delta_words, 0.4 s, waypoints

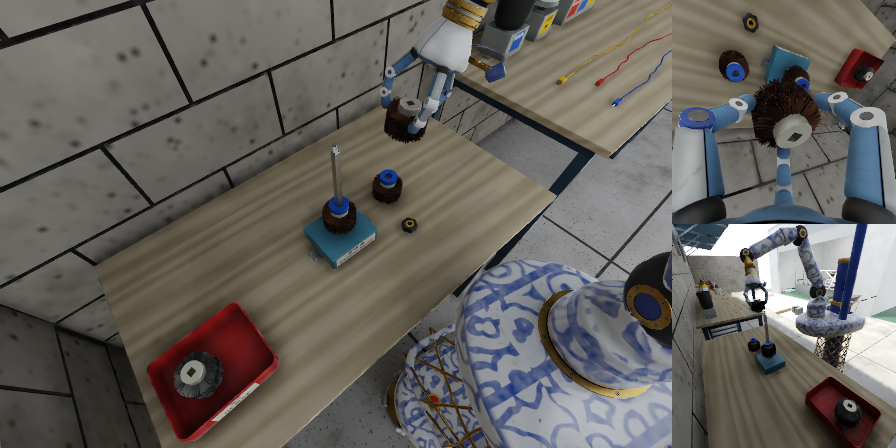R 117 360 478, -37 90 -21, -79 -43 -43, 74, tips 0 -44 146, 40 22 147, -39 22 146. Base. Camera 669, -4 83 56, 100 5 0

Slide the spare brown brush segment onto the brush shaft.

R left 77 up 59 near 40 ccw 10 close 15t500511498i481491496m518494496 B500500500
